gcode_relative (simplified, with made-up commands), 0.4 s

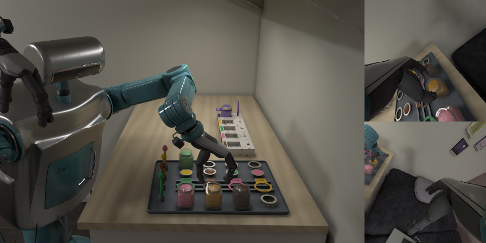R 444 -314 360, 0 0 -100, 100 0 0, 96, tips 15 -12 123, 21 106 124, 4 106 125. L 671 65 87, 0 0 -100, -83 -56 0, 53, tips 15 -13 125, 24 -81 125, 6 -81 125. Base. Camera 984 -692 566, -45 82 -36, 88 48 0

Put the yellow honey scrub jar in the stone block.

T2 G91 G1 X-0.4 Y0.3 Z-18.3 A0.0 B0.0 C0.5 S35.5
T2 M100 (thumb) -0.2 -10.6 0.4
T2 M100 (index) -0.2 10.7 0.1
T2 M100 (middle) -0.8 10.3 0.2
